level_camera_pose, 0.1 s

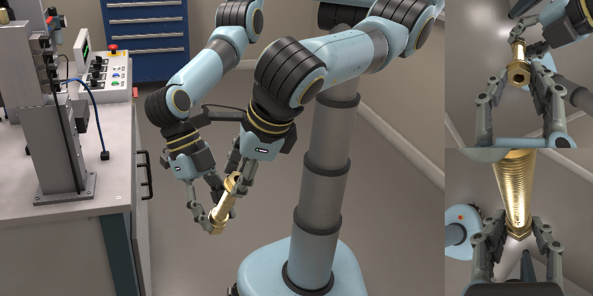R -11 506 554, 37 85 -37, -71 1 -71, 36. L 25 387 516, -25 92 29, 5 -29 96, 32. Camera 1471, 0 53 85, 100 0 0
R497627389537585463429501429036 L506597379475592529505471596032

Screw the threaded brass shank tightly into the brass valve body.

R497626389538585463429501430000 L506597379476593529547485587000
